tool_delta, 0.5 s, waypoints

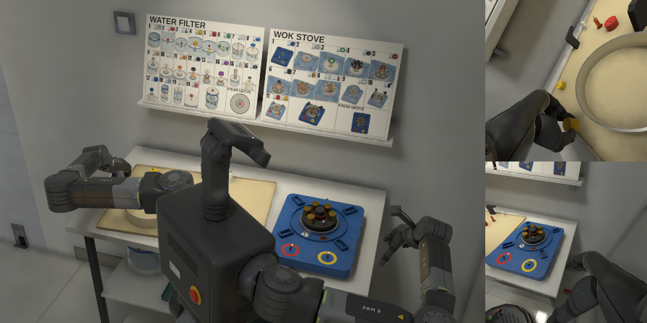R 408 1108 1198, -49 87 9, 36 11 92, 96, tips 15 -12 123, 21 106 124, 4 106 125, -13 107 122, -28 104 102. L -440 1226 1674, -19 97 15, -62 0 -78, 11, tips 15 -29 124, 15 -64 125, 6 -44 63, -10 -41 57, -22 -41 52. Base. Camera 1309, 0 56 83, 100 0 0

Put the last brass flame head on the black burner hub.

R499500500500500500500 L598458445503500514489t501487496i502512496m500500499r499500500l500500500 B500500500
